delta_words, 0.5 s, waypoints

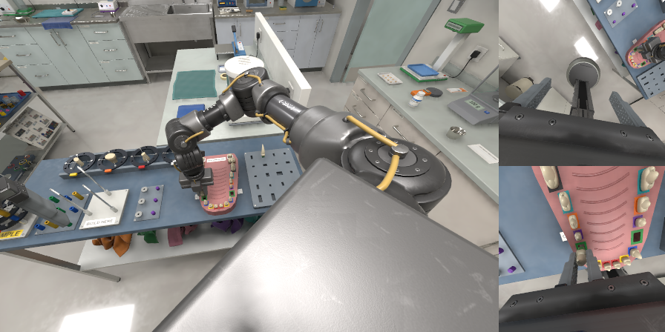R -185 642 377, 0 100 0, 99 0 15, 17. L -310 253 63, 0 100 0, 69 0 73, 110. Base. Head -47 52. Camera 716, 0 78 62, 100 0 0

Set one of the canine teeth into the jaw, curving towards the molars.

R down 26 close 17 L right 0 B500500500
